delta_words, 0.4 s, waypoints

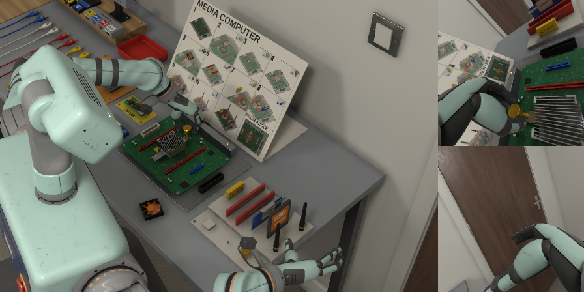R 193 1049 740, 34 34 87, 94 -11 -33, 81, tips 13 -10 103, 18 89 104, 3 90 105. L -75 1245 1267, -2 100 1, -100 -2 4, 25, tips 14 -21 104, 18 -58 105, 3 -59 105. Base. Camera 1306, 1 72 69, 100 -1 0

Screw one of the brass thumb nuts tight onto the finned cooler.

R right 0 tipaway 0 L right 2 near 1 ccw 49 tipright 1 open 2t499501500i500500500m500500500 B500500500
